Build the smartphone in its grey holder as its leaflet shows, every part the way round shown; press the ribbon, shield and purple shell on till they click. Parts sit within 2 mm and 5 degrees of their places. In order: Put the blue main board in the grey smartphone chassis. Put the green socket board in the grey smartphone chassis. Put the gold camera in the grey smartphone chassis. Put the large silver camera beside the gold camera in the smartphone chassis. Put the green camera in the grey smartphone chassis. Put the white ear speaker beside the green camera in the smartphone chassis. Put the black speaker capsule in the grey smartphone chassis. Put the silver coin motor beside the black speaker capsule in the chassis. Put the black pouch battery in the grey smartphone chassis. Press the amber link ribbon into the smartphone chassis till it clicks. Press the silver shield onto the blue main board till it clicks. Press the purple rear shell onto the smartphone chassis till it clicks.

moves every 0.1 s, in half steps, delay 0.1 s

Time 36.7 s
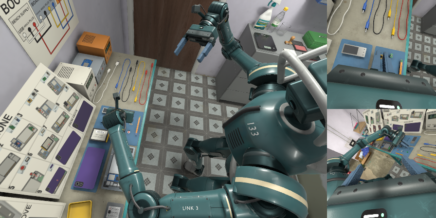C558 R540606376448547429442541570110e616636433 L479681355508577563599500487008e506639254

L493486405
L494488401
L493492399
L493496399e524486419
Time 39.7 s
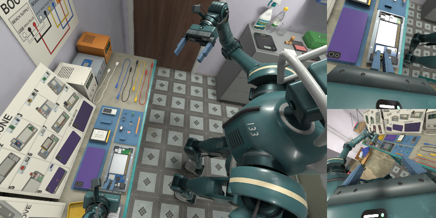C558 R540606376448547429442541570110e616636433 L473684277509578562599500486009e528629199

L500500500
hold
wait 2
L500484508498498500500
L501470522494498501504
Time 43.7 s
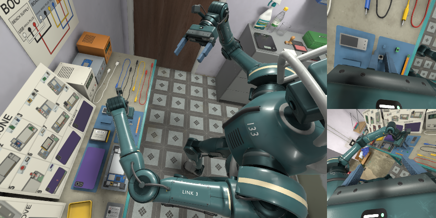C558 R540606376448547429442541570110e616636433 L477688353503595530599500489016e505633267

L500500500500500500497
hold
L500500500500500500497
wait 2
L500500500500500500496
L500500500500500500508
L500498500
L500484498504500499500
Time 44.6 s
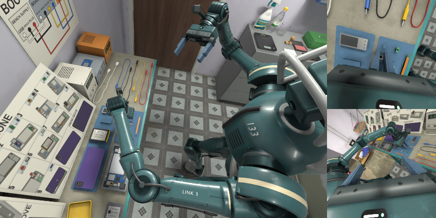C558 R540606376448547429442541570110e616636433 L477688353503595530599501489012e505633267

L498472490508500498500
L496468466514500497500
L494470440522500497500
L491476418528500496500
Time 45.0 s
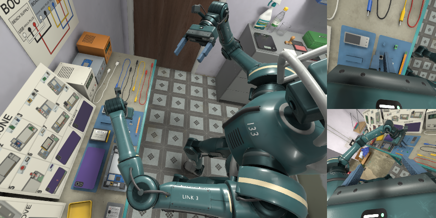C558 R540606376448547429442541570110e616636433 L477683349504593535599500489012e504632261

L489480408528502496500
L490486404526502496500
L490490404525502494500
L490492404525500494500
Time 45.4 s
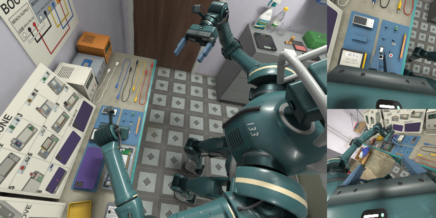C558 R540606376448547429442541570110e616636433 L475678329506584554599501488012e507635234

L490494402526500496500
L490498402524502497500
L490500402524502497500
L488502404526500496500
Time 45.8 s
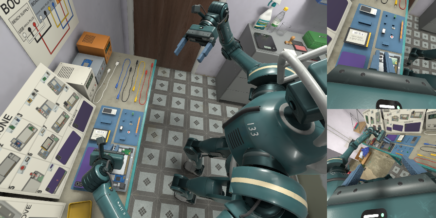C558 R540606376448547429442541570110e616636433 L473677307509572569599500488012e517636213

L489504406526500496500
L491506416524502497500
L492508428522502497500
L495510442520500497500
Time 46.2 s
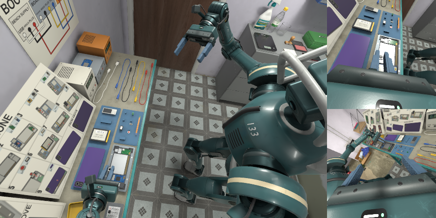C558 R540606376448547429442541570110e616636433 L470677287511557582599500487012e527635202

L496514458516500496500
L497516476512500497500
L500516492
L502510498502502500500
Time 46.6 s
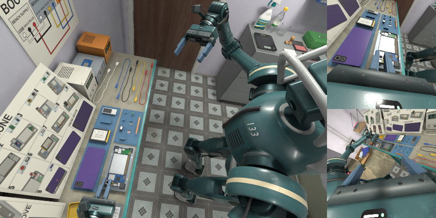C558 R540606376448547429442541570110e616636433 L469679277512547588599500487012e530637200

hold
hold
hold
hold
L498504502
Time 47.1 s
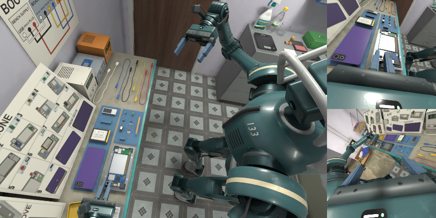C558 R540606376448547429442541570110e616636433 L470681277513545588599500486012e530638200

L499508504498500502500
L498508502
L500506500
hold
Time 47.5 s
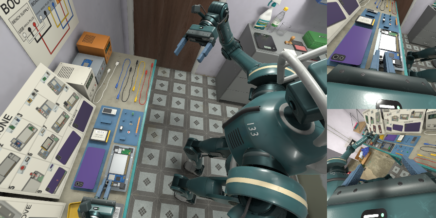C558 R540606376448547429442541570110e616636433 L469682277512546588599501486012e530638201

L500500500500500500515
L500500500500500500510
hold
hold
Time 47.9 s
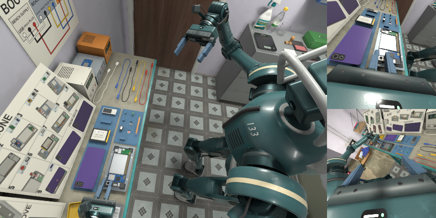C558 R540606376448547429442541570110e616636433 L469682277512546588599501486022e530639201

hold
hold
L502486508496500501500
L505472521492500502494
L511472547490500500500
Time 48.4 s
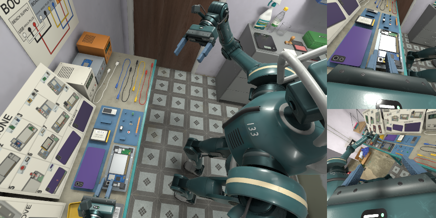C558 R540606376448547429442541570110e616636433 L470680278512547587599501486022e529638200

L516478572488500501500
L520484588488500501500e478494519
L524490595488500503500
L524492597486500503500
